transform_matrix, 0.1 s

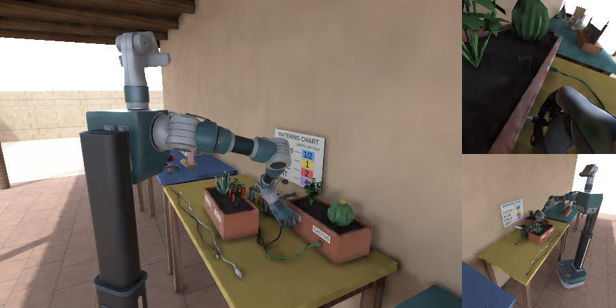R 480 -455 29, 25 -25 -94, -72 -69 -2, 1, tips 17 35 106, 18 58 107, 6 45 63, -10 43 55, -22 42 51. Base. Camera -609 -579 626, 91 35 -23, 36 -93 -1
matrix: 0.642 -0.723 0.254 0.480 -0.680 -0.690 -0.246 -0.455 0.353 -0.015 -0.935 0.029; gripper: 0.001; thumb: 0.017 0.035 0.106; index: 0.018 0.058 0.107; middle: 0.006 0.045 0.063; ring: -0.010 0.043 0.055; little: -0.022 0.042 0.051
base: 0.000 0.000 0.000

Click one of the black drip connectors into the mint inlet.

matrix: 0.641 -0.725 0.252 0.480 -0.682 -0.688 -0.248 -0.456 0.353 -0.013 -0.935 0.024; gripper: 0.000; thumb: 0.020 0.049 0.099; index: 0.022 0.042 0.096; little: -0.021 0.042 0.051
